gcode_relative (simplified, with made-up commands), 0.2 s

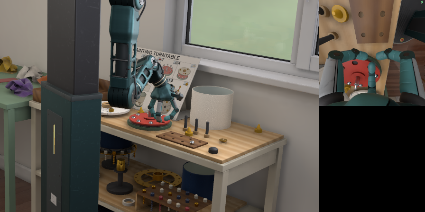R 348 132 847, 0 0 -100, -95 30 0, 22, tips 0 -20 137, 17 10 137, -16 9 137. Base. Camera -869 -1530 1449, 57 78 -25, 82 -57 6

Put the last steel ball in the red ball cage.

G91 G1 X4.7 Y-43.0 Z-0.3 A0.2 B0.1 C-1.5 S22.1
